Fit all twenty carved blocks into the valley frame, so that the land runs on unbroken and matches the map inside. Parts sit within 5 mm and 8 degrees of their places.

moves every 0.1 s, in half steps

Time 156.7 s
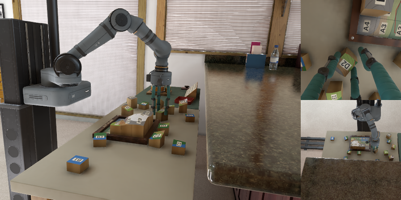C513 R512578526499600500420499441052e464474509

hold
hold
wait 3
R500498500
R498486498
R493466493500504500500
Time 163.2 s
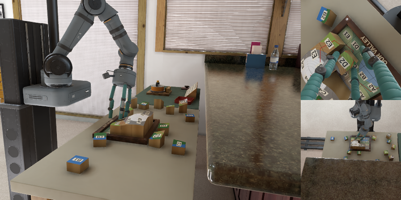C513 R467574488490590458403500523060e442462504

R498498500482500502500
R497500490492500501500
R496502480
R494500473
R494500477
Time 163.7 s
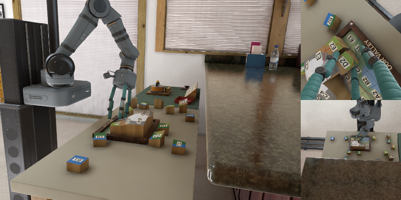C513 R466574484489587452403500523060e442462504

R497500486
R499500492
hold
hold
hold
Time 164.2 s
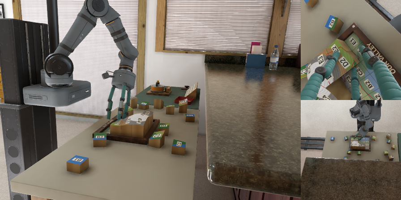C513 R466574482489587452403500523060e442462502

R502498504
R501494506
R501482506
R501468506
R502456522504494502500
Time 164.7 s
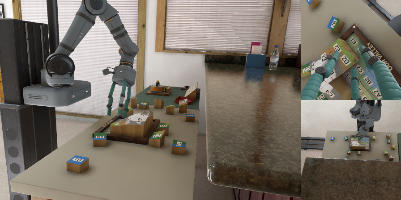C513 R466569484489587453402500522060e440460502

R502452544508488505506
R505468581513480507500
R508488611519474510500
R510500629523468510500e507506535
R510502637523464510500
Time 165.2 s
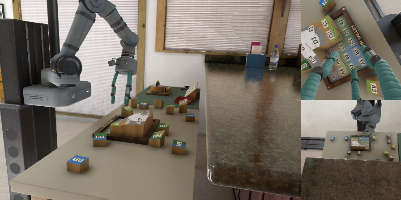C513 R468563510492593465400491498066e436457507

R508502639523462508500
R509502641526462506500
R509504643526462506500
R509502641524462504500
R509502641524462502500
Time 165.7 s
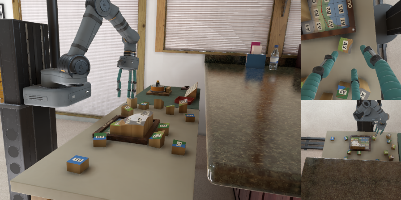C513 R470563548496598483408490462066e440459520

R510502639524462500500
R508504629522466500500
R508506613520470498500
R507508579514478497500
R504506547508486499500
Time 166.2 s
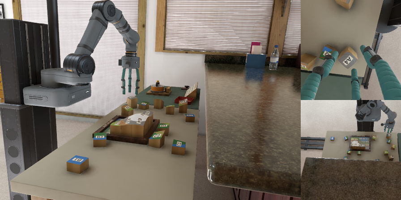C513 R471564577499600498422498437066e444462534

R502504520506494499500
R501502506
hold
hold
R496514498500502500500
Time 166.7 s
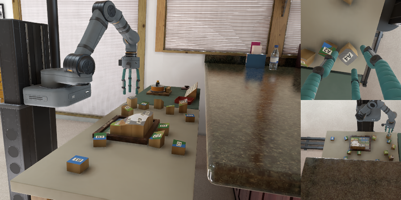C513 R471565577500600500423500437066e444462534

R492528495
R494536497500502500500
R498534500
R500526500
R500516500500500500460
